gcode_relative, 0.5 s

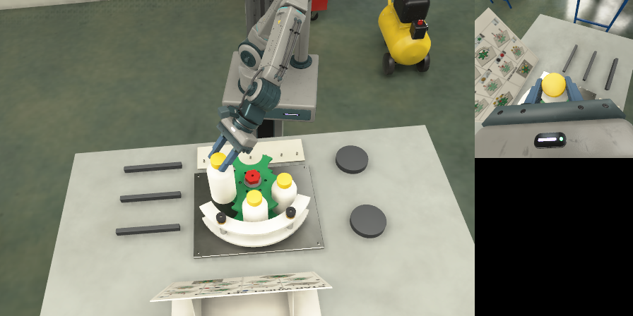R 610 -45 287, 47 -53 -71, -75 -66 -1, 44. Base. Camera 1331 177 1259, -60 -14 -79, -14 99 -7

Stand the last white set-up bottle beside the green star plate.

G91 G1 X0.2 Y0.0 Z-26.8 A0.0 B0.0 C0.0 S34.0
